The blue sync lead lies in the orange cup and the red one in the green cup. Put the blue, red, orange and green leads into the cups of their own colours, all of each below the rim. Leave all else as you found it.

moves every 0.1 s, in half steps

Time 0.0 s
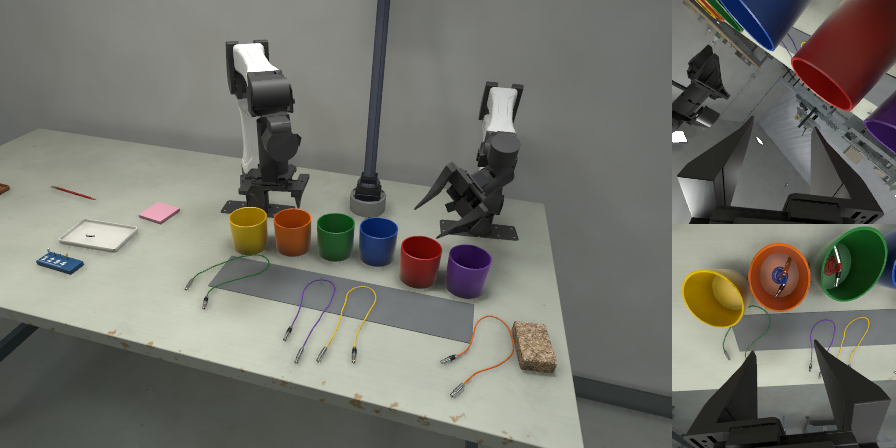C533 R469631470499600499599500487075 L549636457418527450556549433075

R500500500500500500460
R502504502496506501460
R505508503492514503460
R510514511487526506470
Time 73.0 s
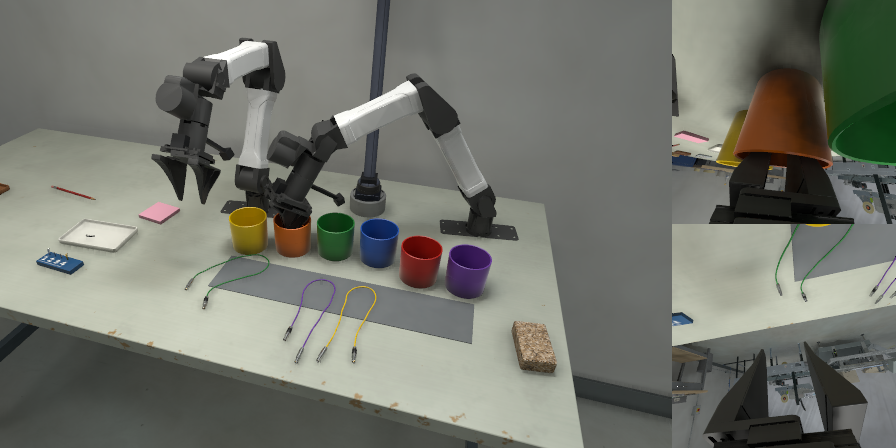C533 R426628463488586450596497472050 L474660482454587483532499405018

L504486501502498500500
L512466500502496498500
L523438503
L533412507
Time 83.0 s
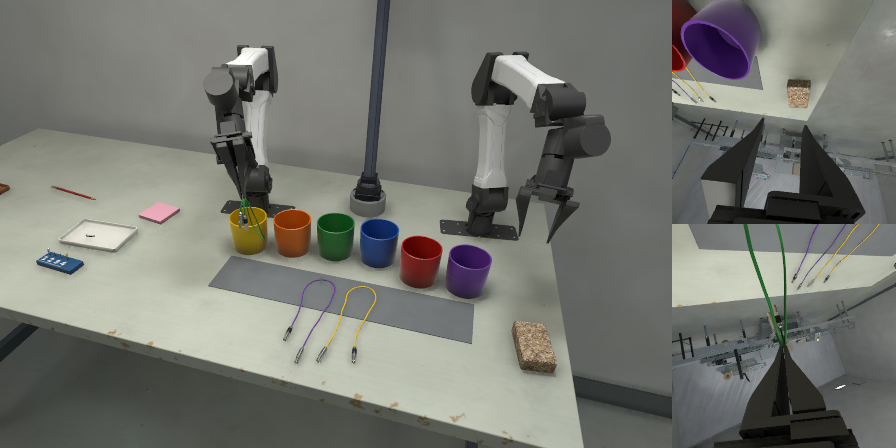C533 R455621455523562425597483516003 L597630438476584452590501457050

R590448493472448500500
R592452493472450500500
R594456493472450500500
R594456493472450500500
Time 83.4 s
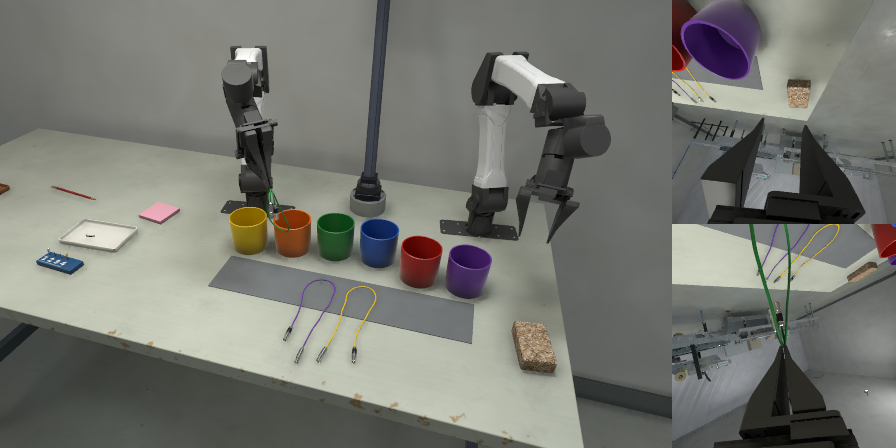C533 R469616455541554427590486541003 L597630438476584452590501457050

R594458493470450500500
R594456493470450500500
R594458494469452498500
R586458494471454498500
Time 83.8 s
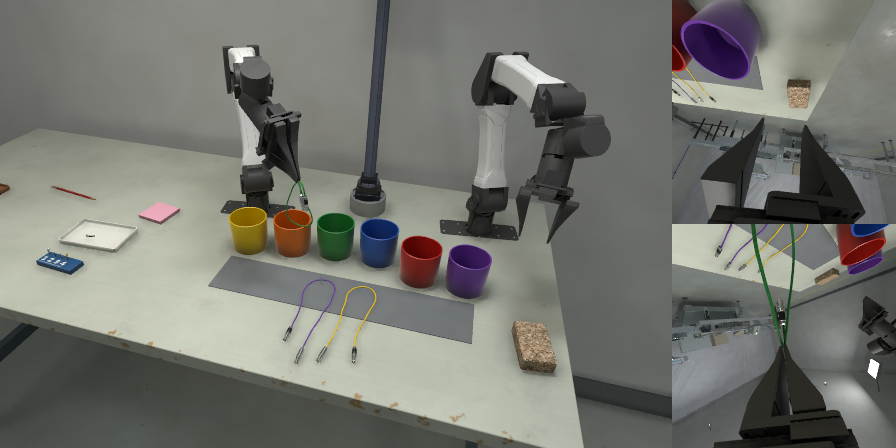C533 R482612456558546433578491562003 L597630438476584452590501457050

R574462493473460498500
R551468493477470497500
hold
hold
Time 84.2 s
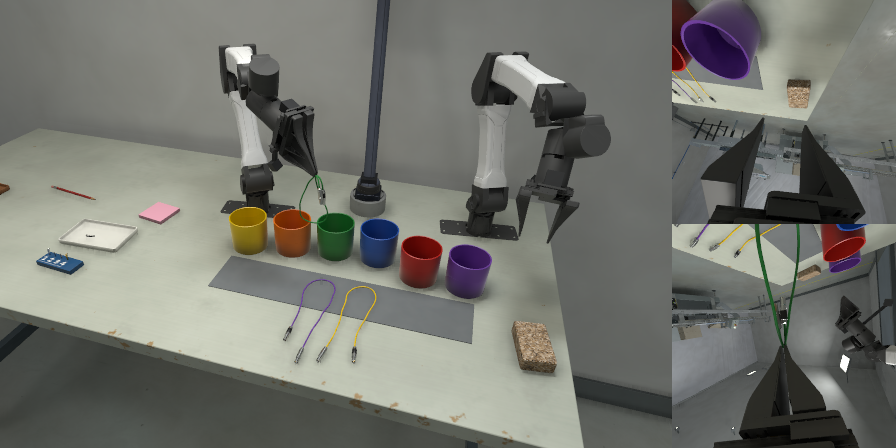C533 R489609456568541439569495572003 L597630438476584452590501457050

hold
hold
hold
hold
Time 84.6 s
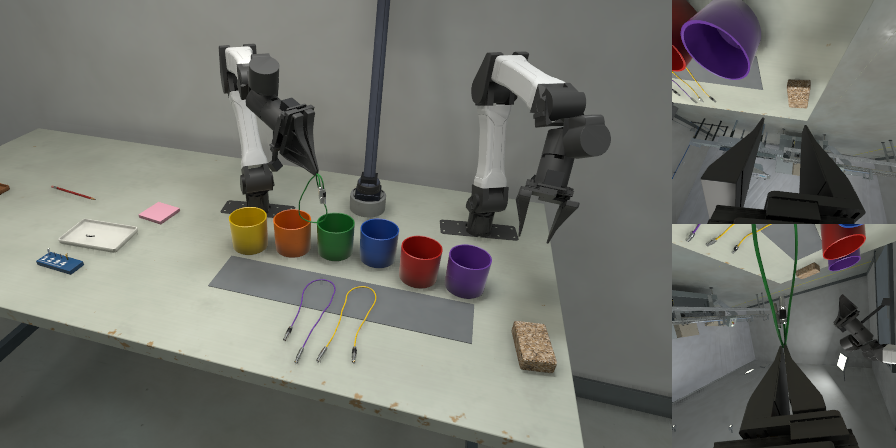C533 R490608456568540439568496573003 L597630438476584452590501457050

hold
R503494495496498501500
hold
hold
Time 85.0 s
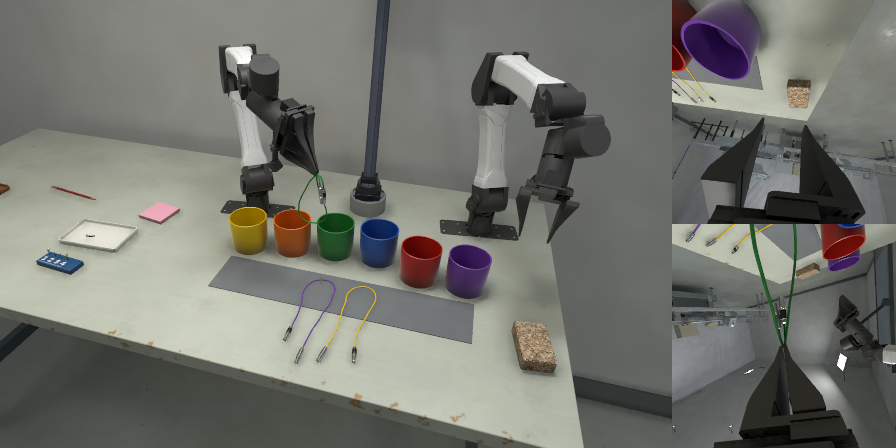C533 R490609455568540439568496573003 L597630438476584452590501457050

hold
hold
R514502514498502500500
R529510534500504498500
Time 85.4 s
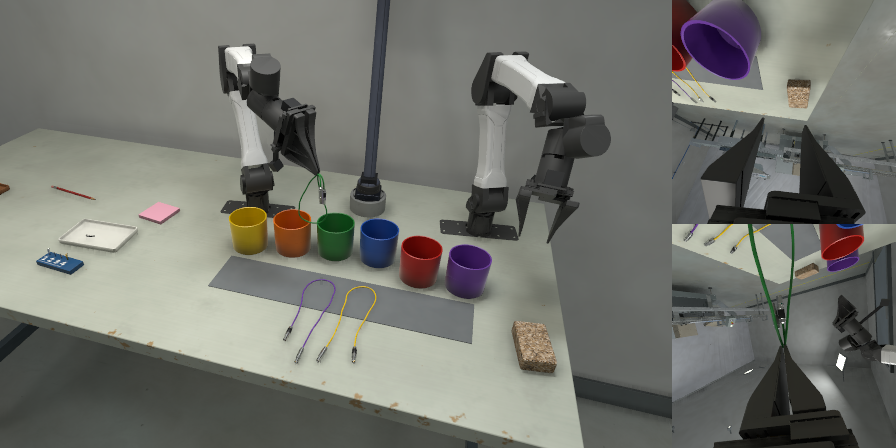C533 R491609457569540440567496574003 L597630438476584452590501457050

R542518555
R545520560502510498500
R540518551
R532518538500514500500
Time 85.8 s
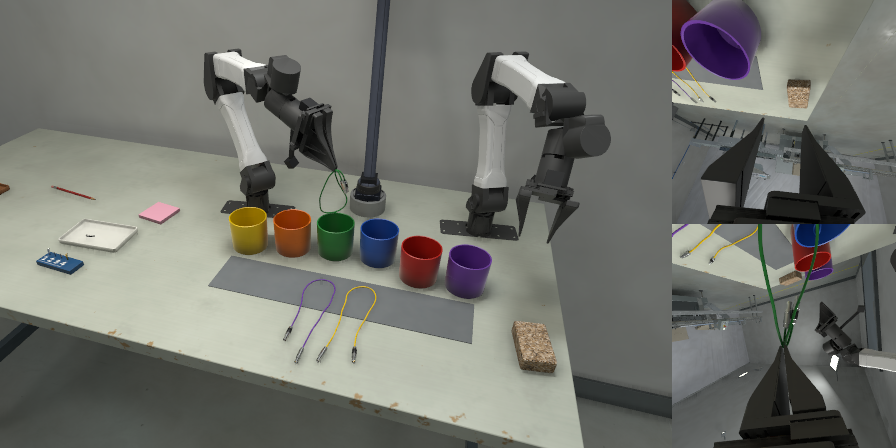C533 R499612468571541442565495576003 L597630438476584452590501457050

R519534519502514502500
R509554509
R498572500503512504500
R494582503505508505500
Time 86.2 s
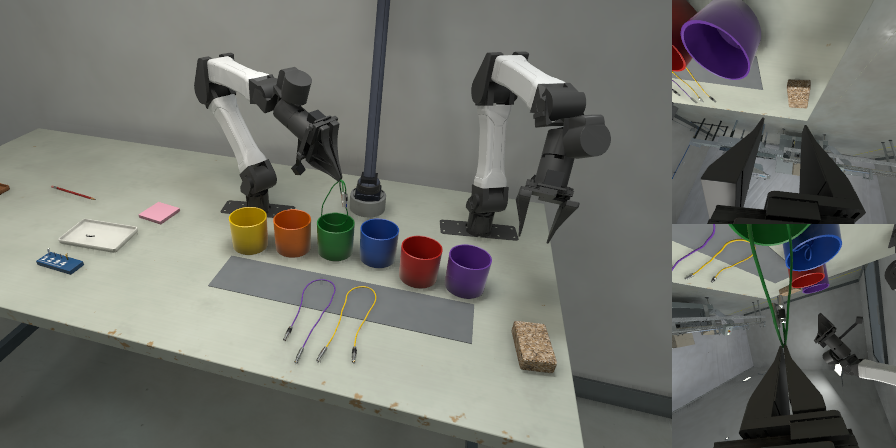C533 R501622472567545441567495574003 L597630438476584452590501457050

R490578514512506512500
R486574526519502519500
R487568536526502527500
R482570545535502533500
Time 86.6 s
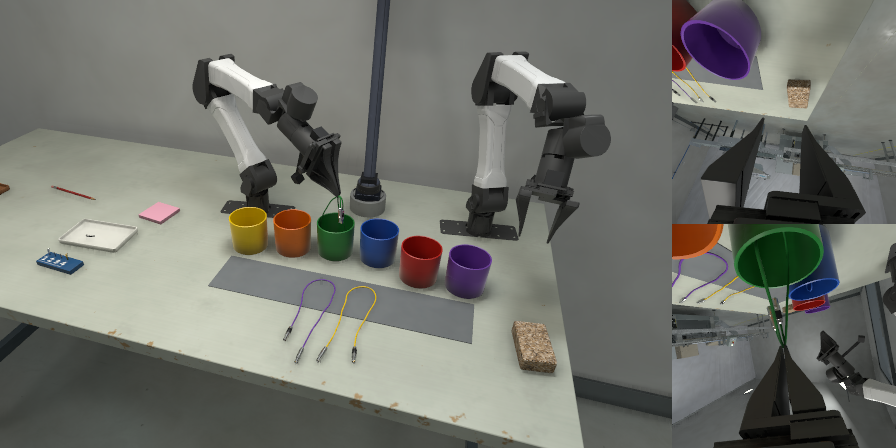C533 R500633475563555445567496574003 L597630438476584452590501457050

R480570545540502539500
R479564539540504541500
R479558533538504537500
R478550527531504530500
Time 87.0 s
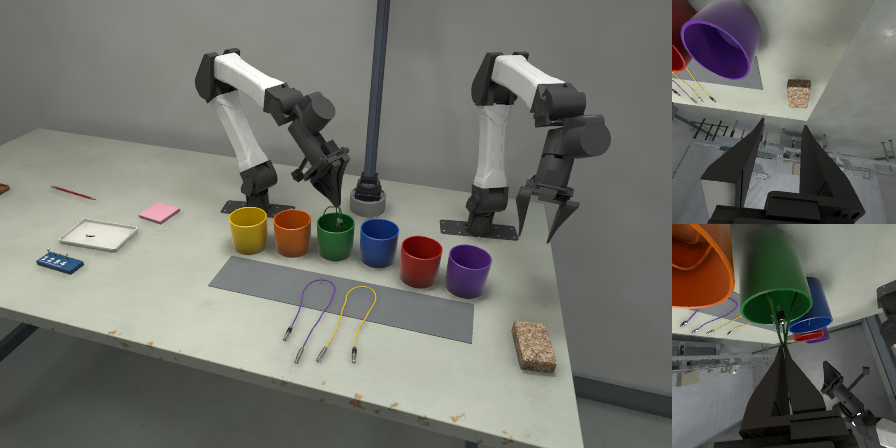C533 R499641479552574456568496573003 L597630438476584452590501457050

R479534521523504521500
R484520516
hold
hold
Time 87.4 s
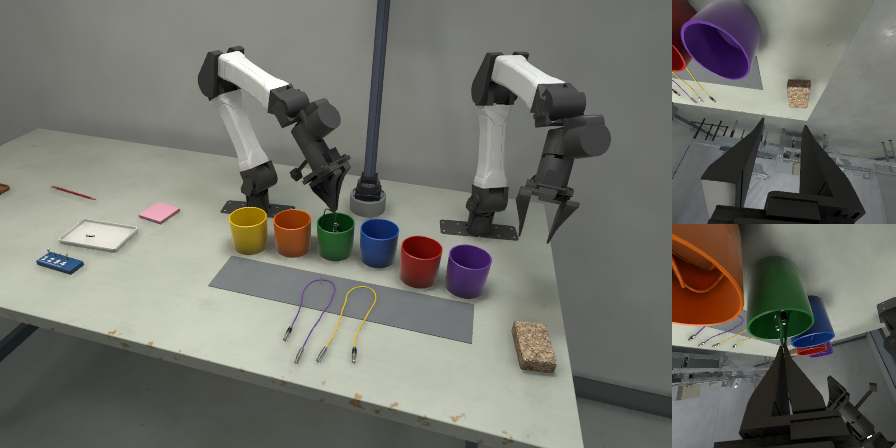C533 R497644481546580461568496573003 L597630438476584452590501457050

hold
hold
hold
hold
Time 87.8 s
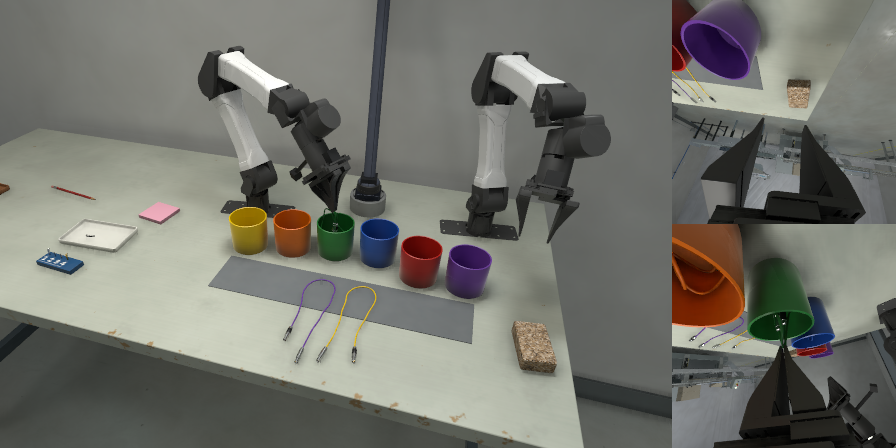C533 R497644481546580462568496573003 L597630438476584452590501457050

hold
hold
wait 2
R500510500505500507500
R502520498508498511500
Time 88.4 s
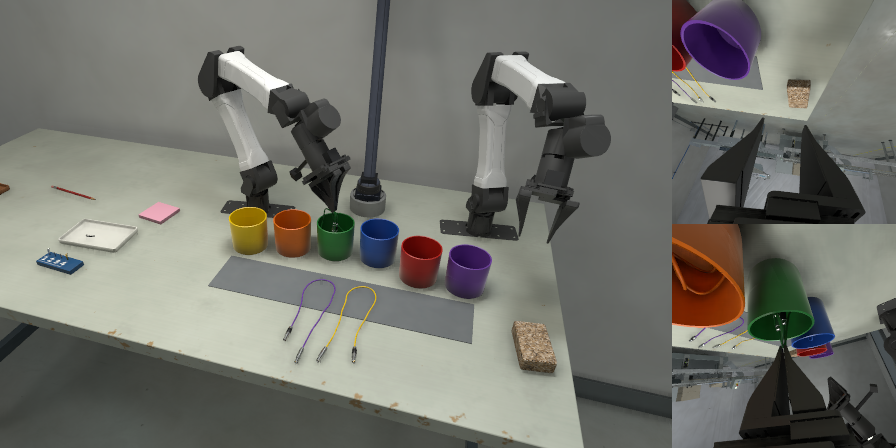C533 R497644481546580462568496573003 L597630438476584452590501457050

R507538491512498516500
R508554489515496520500
R510568486515494520500
R510574486512494516500
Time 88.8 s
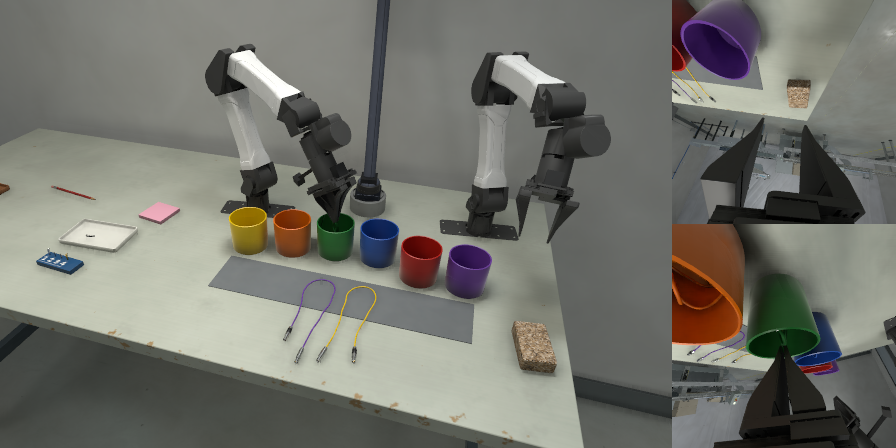C533 R498652480537587469568496573003 L597630438476584452590501457050

R510568486508496511500
R508558487503496506500
R507540491
hold
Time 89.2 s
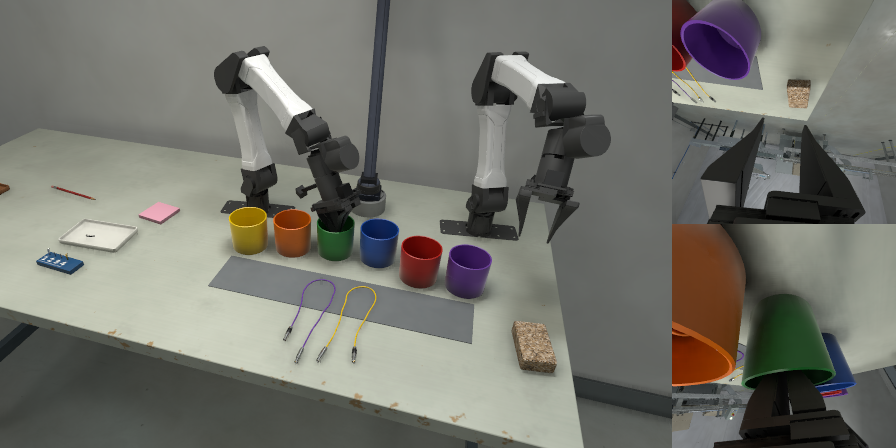C533 R498661479532591474568497573003 L597630438476584452590501457050

hold
hold
R503500495498498498515
hold
